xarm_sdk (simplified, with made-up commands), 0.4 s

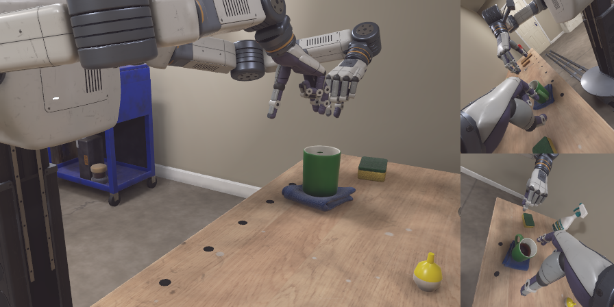R 484 239 208, 0 0 -100, 50 87 0, 96, tips 15 -12 123, 23 106 124, 6 106 125, -10 41 66, -21 39 59. L 490 466 163, -2 -25 -97, 10 96 -25, 21, tips 15 -22 124, 15 -72 125, 6 -43 74, -10 -40 66, -21 -39 60. Base. Camera 817 -603 404, -48 82 -31, 86 50 1
right.set_servo_cartesian([484.0, 238.8, 208.2, -179.9, 0.0, 149.9])
right.set_gripper_position(850)
right.move_thumb(15.2, -12.2, 123.0)
right.move_index(23.2, 106.0, 124.2)
right.move_middle(6.1, 105.8, 125.5)
right.move_ring(-9.5, 40.7, 66.3)
right.move_little(-21.3, 38.7, 59.2)
left.set_servo_cartesian([489.9, 466.1, 162.7, -165.4, 0.4, 174.3])
left.set_gripper_position(182)
left.move_thumb(14.9, -21.9, 124.3)
left.move_index(15.2, -71.7, 125.3)
left.move_middle(6.2, -43.1, 74.3)
left.move_ring(-10.0, -40.5, 66.1)
left.move_little(-21.1, -39.4, 59.8)
base.move(0.0, 0.0, 0.0)

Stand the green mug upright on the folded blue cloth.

finish()
